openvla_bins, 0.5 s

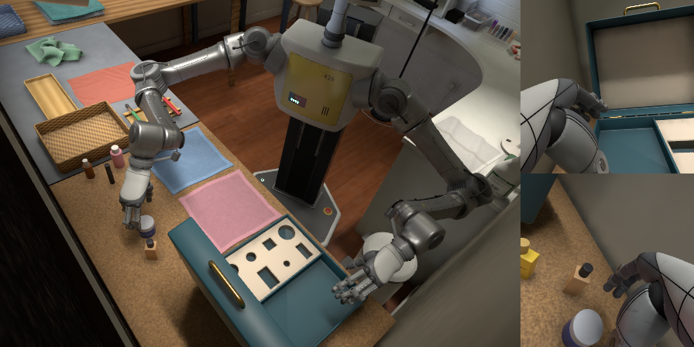R -340 112 1056, -11 64 76, -25 72 -64, 81, tips 11 3 134, 25 100 136, 6 100 135, -11 43 72. L 219 268 943, -68 46 57, 44 -36 82, 104, tips 9 10 133, 25 -112 135, 6 -113 135, -11 -113 131. Base. Camera 1016, 11 -64 -76

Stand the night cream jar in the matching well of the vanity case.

124 154 157 127 129 127 166 129 134 128 128 122 127 128 122 128 128 128 128 128 128 128 128 128 128 255 128 128 128 128 128 128 128 128 128 128 128 128 128 128 128
